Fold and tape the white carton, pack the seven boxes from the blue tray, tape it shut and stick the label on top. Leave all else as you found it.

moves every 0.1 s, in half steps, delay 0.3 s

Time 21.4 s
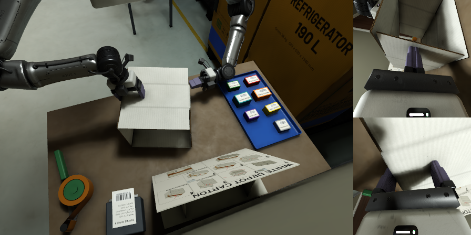C561 R461655358522597500597478499080e371603340 L518672387409500459500600500000e579633475

L463500477498466501500e445528529
L463500472501466502500e443530524
L463502470501466502500e438532520
L468500465500466500500
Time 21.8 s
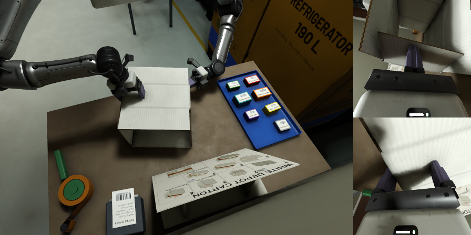C561 R461655358523597499597477499081e371602340 L511672384418501442501600500000e569639483

L472500465500468500500
L480500475500480500500
hold
hold
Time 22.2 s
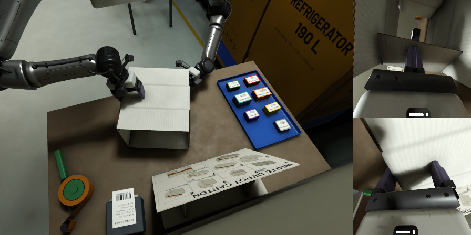C561 R461655358522597499597478498081e371602340 L506672379435500424500600500000e557644488

hold
hold
hold
R500486509
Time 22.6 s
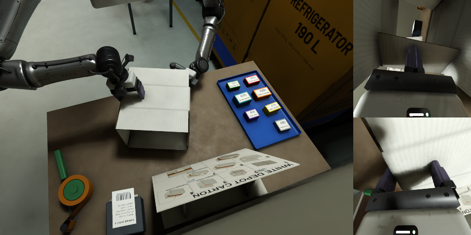C561 R461655358522598499598478497081e371602340 L505672376443500418500600500000e551647489

R495468507503494501508 L496500502500504500500
R469468494505484493500 L504500516500514500500
R439482480510476485500 L513500529500526500500
R422494478517472482500 L523502538500532500500
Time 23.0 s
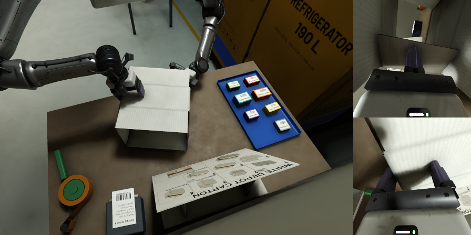C561 R461653359522598500598478498081e371602340 L504672376443500418500600500000e551647489

R425498483518472479500 L528502535500534500500
R449498489516474475500 L534500529498532501500
R472498495515476474500 L540500519498532501540e556472470
R486502499517478473500 L547504495500534500540e553480447
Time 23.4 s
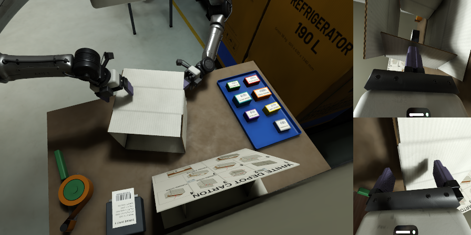C561 R449650355531594513594468512089e356595345 L508672382429501430500600501000e559643488

R492508502516482471500 L555506468500536500540e544490422
R493514504513486468500 L554508453500536500540
R492518506509490466500 L550508450500536500540
R488524507507494462500 L539508442500536500540
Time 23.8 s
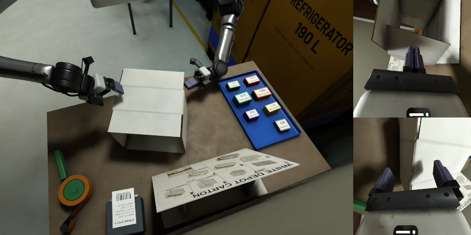C561 R443650354545584530583448522089e344590352 L517673384414500449500600500006e571637482

R484524504502498461500 L524508435500536500540
R474526498497504461500 L503508430500536500540
R466526496494508463500 L487510430500534500540
R466524496488510465500 L479510432500534500535
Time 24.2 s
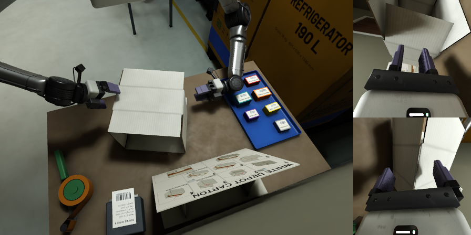C561 R441654356562568538566428522089e339593358 L526674373404500473500600500042e576638462

R473522496485512467500 L479508436499534498500
R482520496483512468500 L486502457501522497500
R487520498483512468500
R496520505480512467500
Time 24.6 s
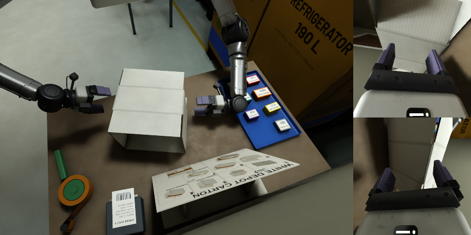C561 R434659355580551531546414524089e333595368 L524676359400499498499600500078e569639435

R501518506479514468500e494550556
R504516503477514469500e498564569
R504516503478512471500e505572577
R506518506476512472500e513576584
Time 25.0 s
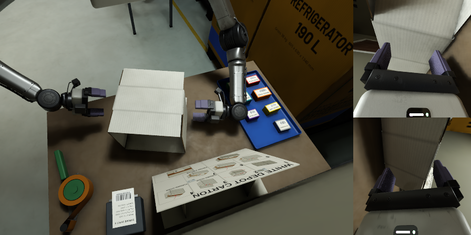C561 R432663355592534517528409532089e330600376 L523676355400500504500600501090e566638425

R507516505476514472500e522580588
R509516504474512473500e535582590
R514520506476512477500e548584590
R533538514484508483500e568586579
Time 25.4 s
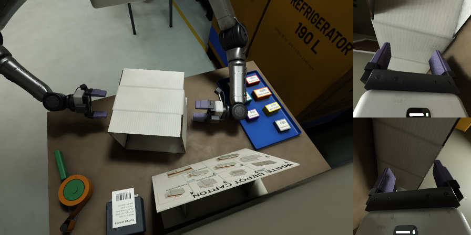C561 R433666355599515504512412545089e330615391 L523676355400500504500600500090e566638425

R549554519493504490500e578582565
R539540513e557552538
Re521518514
R497500499498500501500
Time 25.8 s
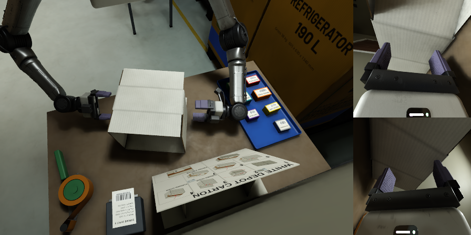C561 R438673357600501497502418557089e340632410 L523676355400500504500600500090e566638425

hold
hold
hold
hold
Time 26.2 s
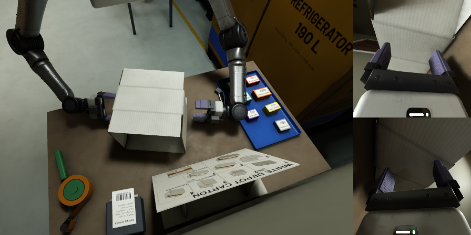C561 R441676358600500496502418558089e347639415 L523676355400500504500600500090e566638425

R505500493 L486500494
R514500488500502500500 L471500488
R518498483 L464500483500502500500
R517498486 L465500485e488500482
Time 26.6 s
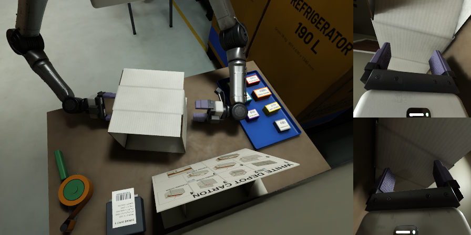C561 R441676358600500496502418558089e347639415 L523676355400500504500600500090e566638425

R516500491 L475500491
R516500496 L483500498
R514500501 L488500502
R513496500503500501500 L486494503503500501500
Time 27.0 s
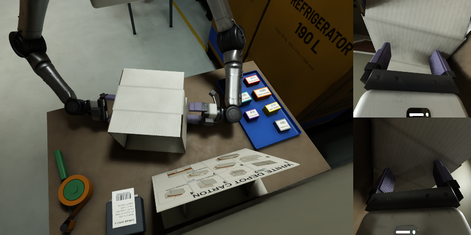C561 R445676355600499495502418558089e349640413 L516676352400500505500600500090e563638422

R511472494516498500500 L491472500514498501500
R505448488531494499500e470472461 L498448501530494500500
R507440487538492498500e466466453 L500438500538492500500
R507446487540492499500e476474460 L500444500539492502500
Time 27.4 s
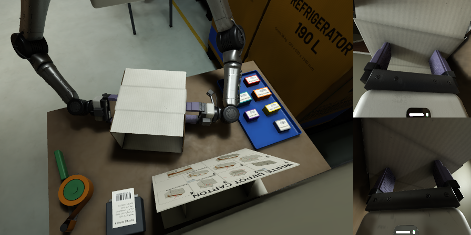C561 R447675355600500495503417556089e351641412 L514676352400501505501600502090e562639422

R507454487540492499500e487484471 L499454503539494502500
R507458487540494499500 L499460503539494502500
R507464487538494500500 L500464500539492502500
R507468487538492500500e497490474 L499468498540492503500
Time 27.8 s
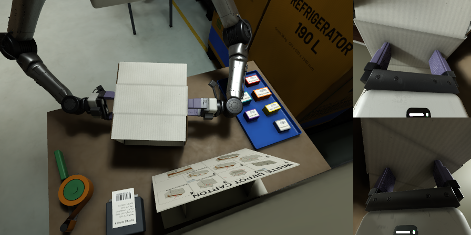C561 R448665353600500499500406535089e345636404 L514665352400501501501597525090e570636428

R507472487538492500500e500492475 L500472500540492503500
R508476489539492502500e499490469 L501476502539492504500
R509480486539492502500e499490469 L500480500539492504500
R507484487539492502500e507498478 L499484498539492504500
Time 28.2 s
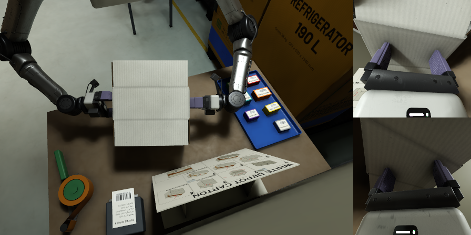C561 R448657349600500504500400504090e343632399 L515657353400501496498584554090e575633431

R508488489539492502500e509498479 L500488500540492503500
R508492489539492502500e509496475 L501494502541492505500
R509498486540492503500e509498475 L498500501540492506500
R507502487540492503500e514508483 L497502499539492504500e499506514
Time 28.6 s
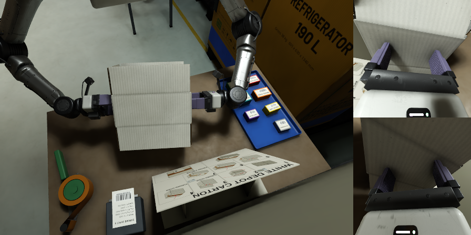C561 R449654347600500508502402480090e343630393 L516654353400500492494568573090e579630433

R508506489539492504500e517508484 L500506500539492504500
R509510491539492504500 L501512502540490506500
R509514488540492506500 L500516500540490506500e493512513
R509518486540492506500e519510481 L499520498538492507500e487518514
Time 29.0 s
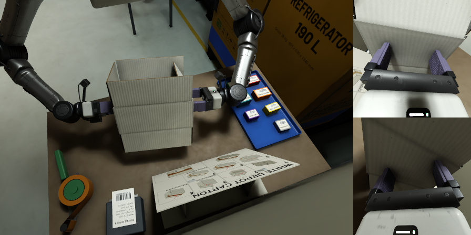C561 R450653344599500514507414450089e345630389 L516654353401500487488541590090e581629435

R507528487540494506500e528520489 L497532499539492509500
R508536489537494505500 L498538501536492508500e486516508
R508530494524496503500 L498532501524494503500e483518507
R505518497 L497520499e483516507
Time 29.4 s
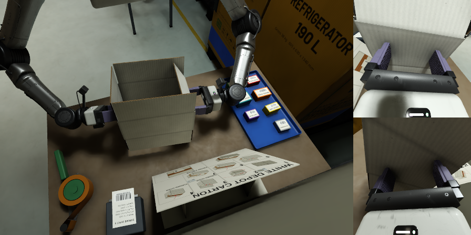C561 R451656341598500519513429431089e348631385 L517657354402500482483518597090e580631438

L496510497
R504502503 L497506499
hold
hold
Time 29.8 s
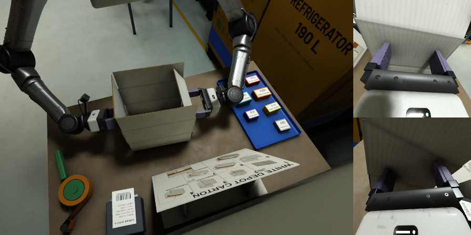C561 R452662340598500521517442420089e352633383 L517662354402500479479500598090e577634439

R496502502 L505504502
R488498499 L513500502
R479484495 L522486504
R477472494 L525472505
R484480495 L519478501
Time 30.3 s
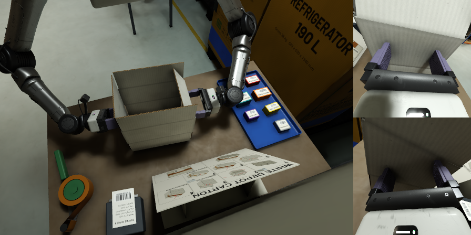C561 R451663340598500521517442420090e352633384 L517663354402500479479500598090e576634439

R493492499 L507492501
hold
hold
R496494497491496505460 L507484505494510492504
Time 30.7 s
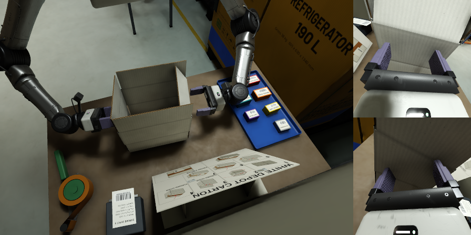C561 R448659339598500521517442420089e348631384 L521659355402500479479500598090e579632441

R495488496484492509460 L514468513488520482500
R494482492481492510460 L519458515484524475500
R494482494481492510500 L517460516484524475500
R494484497481492510460 L516460517485524476500
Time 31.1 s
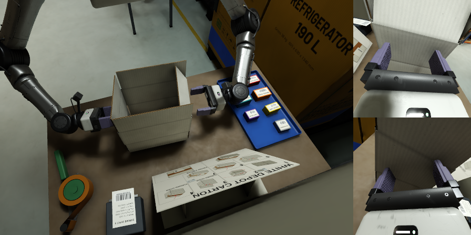C561 R447658339598501522518441421089e348630383 L521658355402502481481502598090e580631440

R493484495481492510460 L513460516485524476500
R494484494482492509460 L510458515484526475500
R496482493482492509460 L509458516484526475500
R495482496481492510460 L504458516485524476500
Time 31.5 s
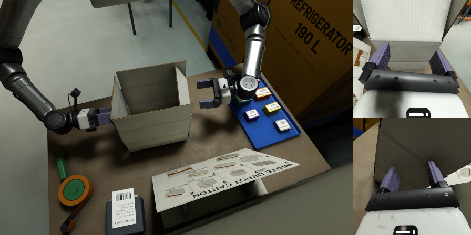C561 R446655338596512527528432432062e345625379 L525650359402518497500515599094e587623438

R494484494481492510460 L502458517485524476500
R495484496481492510500 L500458516485524476500
R496482493481492510500 L500458516484524475500
R499482494481494510500 L497458515484524475500
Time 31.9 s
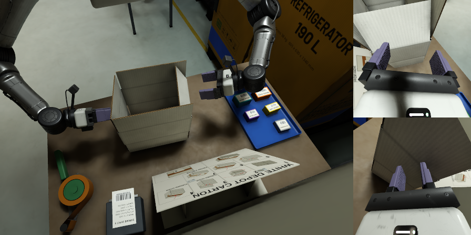C561 R445651336593523530536426444032e343620376 L527641362408537511521524595094e592615435

R499482494482494509500 L494458514485526476500e512462475
R498482496482492509500 L492458515485526476500
R499482494481492510500 L491458514485524476500
R500482496481492510500 L486460512485524476500
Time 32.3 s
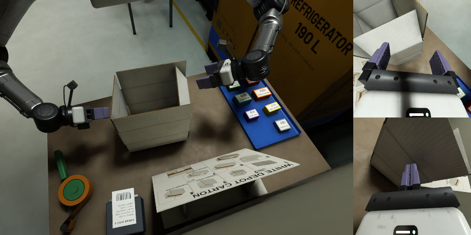C561 R444648335589534531545422457000e342616373 L527632365419555521541529587094e595608432

R499482494481492510500 L481464510485524476500
R500482496481492510500 L473470505484524475500
R502484495481492510500 L467476502484524475500
R503482496482492509500 L462484498485524476500
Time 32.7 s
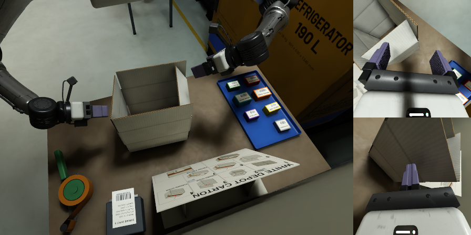C561 R444644334585544530552420470000e341612370 L525624368434570527561528574094e596601426

R502482495482492509500 L460492492485526476500
R502482495481492510500 L458498489485524476500
R503482496481492510500 L458502489485524476500
R504482495481492510500 L458504489485524476500
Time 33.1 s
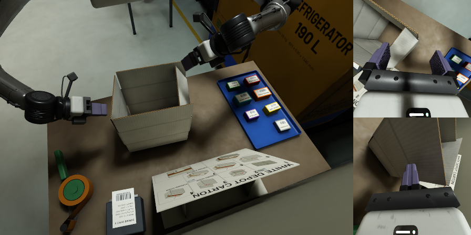C561 R444640333579554528559421485000e341608367 L518618369454584528577523559094e593597415

R504482495481492510500 L459504488484524475500
R504482495481492510500 L458504486484524475500e458468439
R505482497482492509500 L458508486485522476500e460460442
R507482496481492508500 L454526486489518483500e455476449
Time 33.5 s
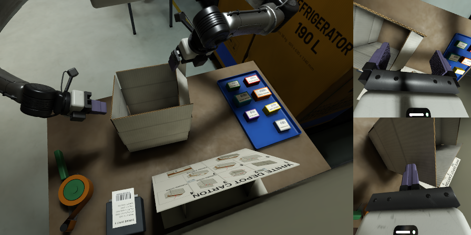C561 R445637332573564524566425499000e341606364 L509619366474593525590514542094e585594402

R507484496482494509500 L452540487494510489500
R504490498488496507500 L468532492498504496500
L487512498
hold
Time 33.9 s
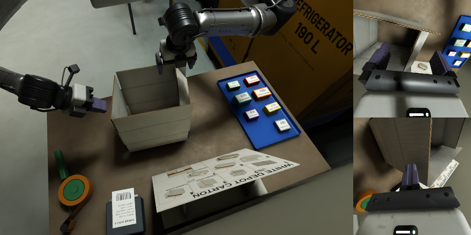C561 R446633331568570520570429512000e343604361 L502620364492598518596502528094e576588390

hold
R505500502 L497526499
R515500503 L495548498
R528502505 L490544498
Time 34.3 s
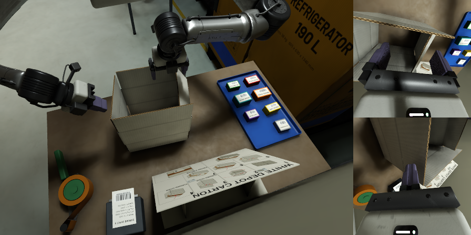C561 R447631331565574516572433519000e343603360 L496625362496598517597500525094e573590387

R533502507 L485520497
R536506508 L484510495
R535510511 L485510497
R534514509 L487510498
